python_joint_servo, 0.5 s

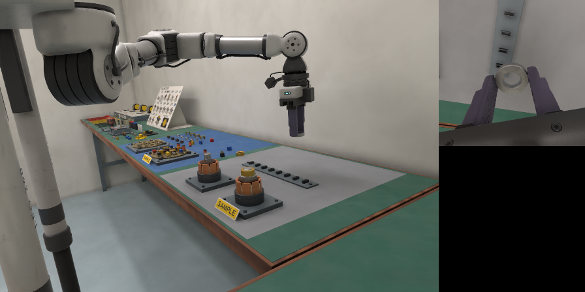R joints -56 102 94 102 79 83 -165, 746 44 143, 1 0 -100, 87 49 1, 38. Torso joints 628. Base. Camera 224 -599 305, 40 89 -23, 90 -42 -8
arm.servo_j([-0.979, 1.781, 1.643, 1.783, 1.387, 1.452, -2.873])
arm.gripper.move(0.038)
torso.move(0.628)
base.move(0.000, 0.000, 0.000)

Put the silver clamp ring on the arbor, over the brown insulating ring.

arm.servo_j([-1.407, 1.817, 1.550, 2.162, 1.355, 1.452, -2.820])
arm.gripper.move(0.028)
